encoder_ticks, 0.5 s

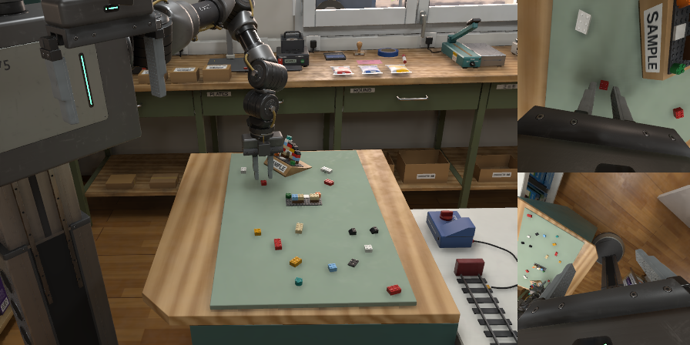R joints 153 0 -127 95 -47 60 -173, 455 -41 1362, 0 0 -100, 0 -100 0, 110. L joints 77 113 -124 126 -47 -21 54, 114 554 905, 0 0 -100, 63 78 0, 28. Torso joints 849. Base. Camera 970 -316 1545, -63 63 -46, 72 70 -3
3788,2051,606,3129,1516,2728,85,110,2921,3330,632,3483,1515,1813,2666,28,849,0,0,2048

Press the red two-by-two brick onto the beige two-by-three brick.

3788,2051,607,3129,1516,2728,85,110,2930,3306,578,3458,1565,1804,2656,28,849,0,0,2048
